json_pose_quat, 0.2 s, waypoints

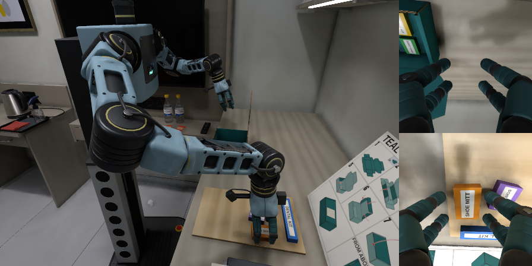R 461 -389 890, 10 -1 -100, 12 99 0, 51, tips 19 -34 131, 19 33 131, -19 34 131, -19 -34 131. L 426 230 1011, 37 -5 -93, 14 99 0, 40, tips 19 28 131, 19 -28 131, -19 -28 131, -19 28 131. Base. Camera 311 -790 1389, -3 89 -46, 100 2 -2
{"right": {"position": [0.461, -0.389, 0.890], "rotation": [0.049, 0.062, 0.997, -0.003], "gripper": 0.051, "thumb": [0.019, -0.034, 0.131], "index": [0.019, 0.033, 0.131], "middle": [-0.019, 0.034, 0.131], "ring": [-0.019, -0.034, 0.131]}, "left": {"position": [0.426, 0.230, 1.011], "rotation": [0.190, 0.068, 0.979, -0.015], "gripper": 0.040, "thumb": [0.019, 0.028, 0.131], "index": [0.019, -0.028, 0.131], "middle": [-0.019, -0.028, 0.131], "ring": [-0.019, 0.028, 0.131]}, "base": [0.000, 0.000, 0.000]}

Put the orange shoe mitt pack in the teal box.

{"right": {"position": [0.460, -0.389, 0.875], "rotation": [0.050, 0.062, 0.997, -0.004], "index": [0.019, 0.034, 0.131], "middle": [-0.019, 0.035, 0.131]}, "left": {"rotation": [0.189, 0.068, 0.979, -0.016], "thumb": [0.019, 0.027, 0.131]}}
